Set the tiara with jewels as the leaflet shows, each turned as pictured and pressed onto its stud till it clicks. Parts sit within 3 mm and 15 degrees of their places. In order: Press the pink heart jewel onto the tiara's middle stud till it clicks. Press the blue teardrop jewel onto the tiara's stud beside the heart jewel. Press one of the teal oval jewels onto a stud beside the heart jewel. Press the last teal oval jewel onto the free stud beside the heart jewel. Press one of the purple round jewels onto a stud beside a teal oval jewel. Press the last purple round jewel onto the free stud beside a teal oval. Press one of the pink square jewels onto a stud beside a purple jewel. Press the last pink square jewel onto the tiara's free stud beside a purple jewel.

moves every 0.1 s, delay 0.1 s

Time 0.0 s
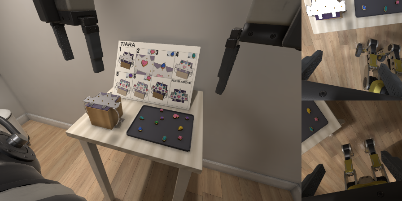C535 R543534291500600500579500438110e592511249 L464532327500600500579500438110e402503299 E538535

hold
B500500502
B501500508
B501500516
B502500524
L499500500 B502500532
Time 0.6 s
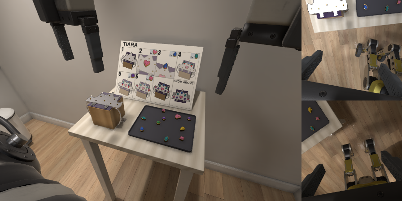C535 R543534291500600500579500438110e592511249 L464532327500600500579500438110e402503299 E538535

B503500540
B503500547
R499500500 B503500553
B504500559
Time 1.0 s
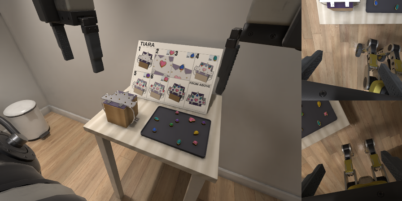C535 R543534291500600500579500438110e592511249 L464532327500600500579500438110e402504299 E538535

L499500499 B505500565
R500500501 B505501570
B505501574
B505501577
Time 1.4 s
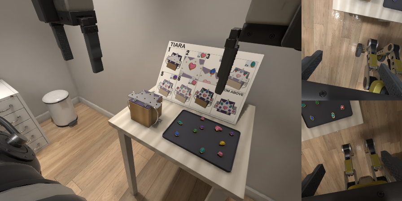C535 R543534291500600500579500438110e592511249 L463532327500600500579500438110e402504299 E538535

B505500580
B505500582
B506500583
B506500584
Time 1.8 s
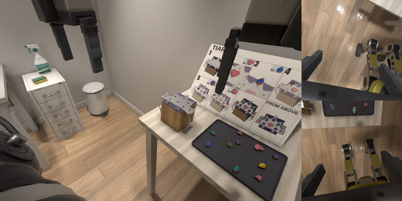C535 R543534291500600500579500438110e592511249 L463532327500600500579500438110e402504299 E538535

B506501584
B505501582
B505501580
B505500578
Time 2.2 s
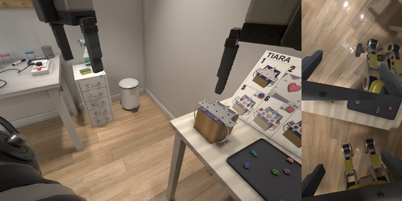C535 R543534291500600500579500438110e592511249 L463532327500600500579500438110e402504299 E538535

B505500574
B505500570
B505500565
B504500559
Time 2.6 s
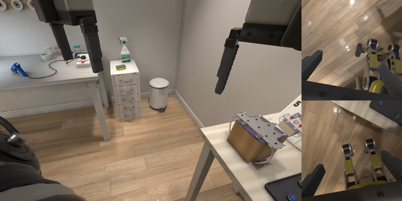C535 R543534291500600500579500438110e592511249 L463532327500600500579500438110e402504299 E538535

B503500553
B503500547
B503500540
L501500501 B503500532
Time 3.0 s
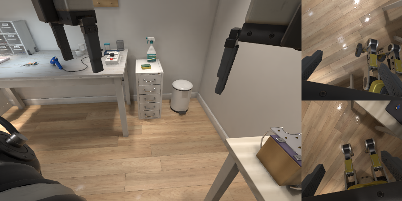C535 R543534291500600500579500438110e592511249 L463532327500600500579500438110e402504299 E538535

B502500524
B501500516
R501500499 L501500500 B500500509
hold
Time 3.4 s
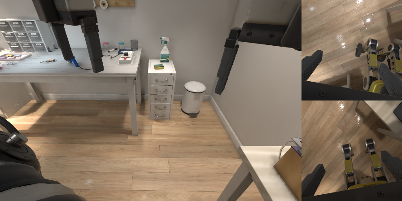C535 R543534291500600500579500438110e592511249 L464532327500600500579500438110e402504299 E538535

hold
hold
hold
E498500
E483501
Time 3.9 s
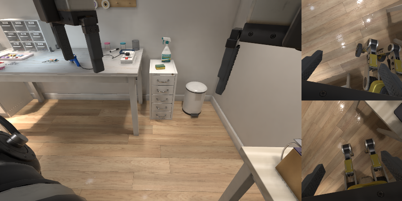C535 R543534291500600500579500438110e592511249 L464532327500600500579500438110e402503299 E538535

E457502
E424504
E393506
E368507
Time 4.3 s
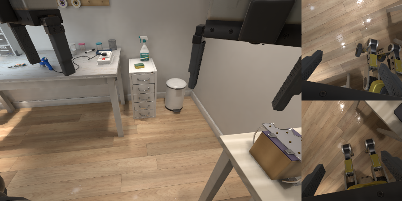C536 R529534298500600500589500455110e586511267 L445532318500600500589500455110e390503278 E526536

E352508
E345508
E350507
E365507
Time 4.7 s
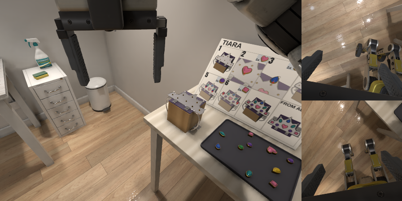C538 R483533302500600500599500516110e547510309 L403531268500600500599500516110e382502204 E490538

E389506
E421504
E455502
hold
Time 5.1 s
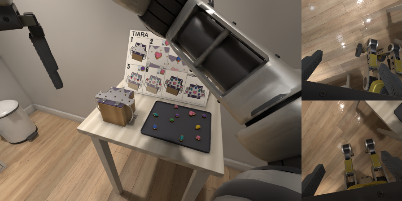C539 R452533286500600500581500559110e506509322 L396531220500600500581500559110e406502153 E464539

hold
hold
hold
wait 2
R510504508500505500491e515495508
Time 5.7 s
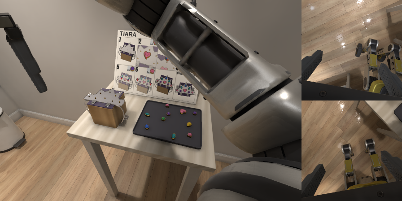C539 R450533284500600500578500562110e502509322 L396531215500600500578500562110e409502149 E461539

R521510519500511500483e533489516
R534514530500519500500e553484521
R542517537500526500491e566483519
R547519541500531500500e568494518
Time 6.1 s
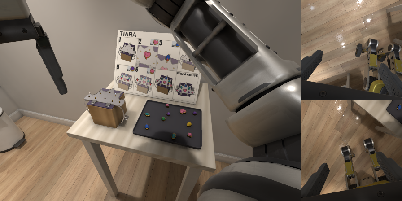C539 R458536291500600500587500549093e516505327 L396531215500600500578500562110e409502149 E461539

R547519541500534500492e564508516
R547519541500537500500e560515512
R547519541500539499491e558517506
R546521541500540499500e558521502
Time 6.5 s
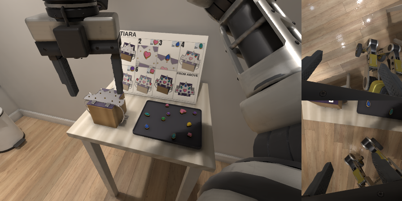C539 R478545308499600500600501501076e544507334 L396531215500600500578500562110e409502149 E461539

R545522541500541500492e556523497
R545524540500542500500e553522492
R545525539500543499491
R544528539500542499500
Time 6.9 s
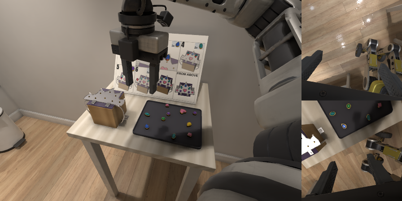C539 R498554326499600500582501443059e568516333 L396531215500600500578500562110e409502149 E461539

R543531538500542500492
R541535536501541500500
R539538535501539499491
R536542533500537499500
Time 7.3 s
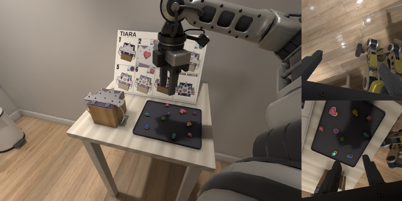C539 R517568342499600500532500405042e586527326 L396531215500600500578500562110e409502149 E461539

R533546530500535500500
R529551526501532500500
R524553522501528500500
R517544515501520500500
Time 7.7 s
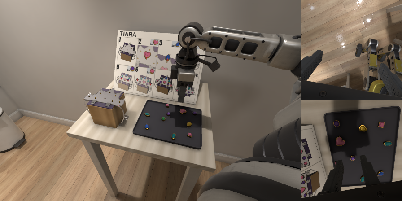C539 R532588355500600500480500402033e594534319 L396531215500600500578500562110e409502149 E461539

R509530509501513500500
R503515504
R500504501500501500500
R500500500500500500500
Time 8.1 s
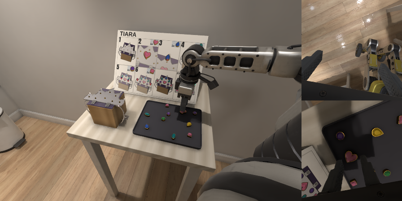C539 R537602359500600500459500409033e595536318 L396531215500600500578500562110e409502149 E461539

hold
R499501500
R499506501500502500500
R499512501500504500500
R499514501500503500500
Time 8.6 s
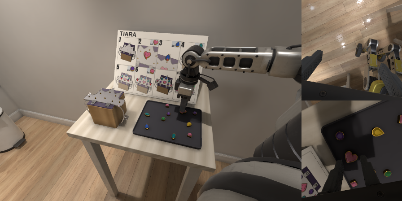C539 R537603359500600500458500409033e595536319 L396531215500600500578500562110e409502149 E461539

R499512500
R500508500
R500505500
hold
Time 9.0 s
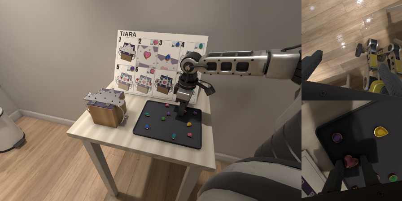C539 R536608360500600500456500410033e594536319 L396531215500600500578500562110e409502149 E461539

hold
R500500500500501500482
hold
R500500500500500500500
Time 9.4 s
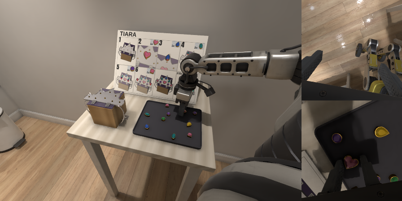C539 R536608360500600500455500411026e594536320 L396531215500600500578500562110e409502149 E461539

hold
hold
hold
R499487500500497500500
R495473499500493500500
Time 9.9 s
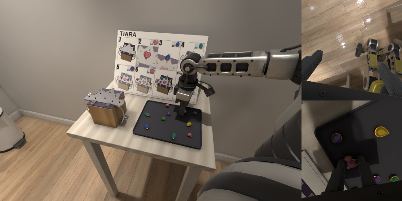C539 R536608359500600500456500410026e594536319 L396531215500600500578500562110e409502149 E461539

R482461498500479500500
R469456497500465500500e483488515 Le500500500
R460459496500457500500
R458467496500456500500
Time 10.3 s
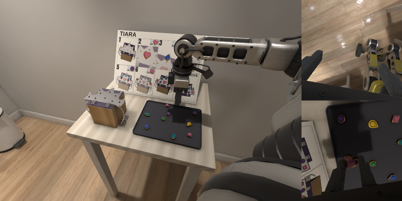C539 R527591359500600501492501400026e591534322 L396531215500600500578500562110e409502149 E461539

R457476495499455500500
R457480495500455500500
R457484495500455500500e465486516
R457487495500455500500
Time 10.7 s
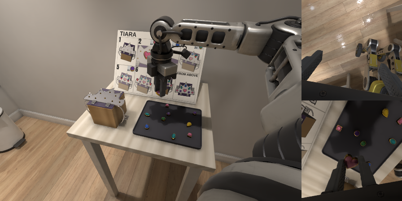C539 R508581357500600500556500417026e578528331 L396531215500600500578500562110e409502149 E461539

R456489496500455500500
R455491496500455500500
R453493495500455501500
R451494494500455501500
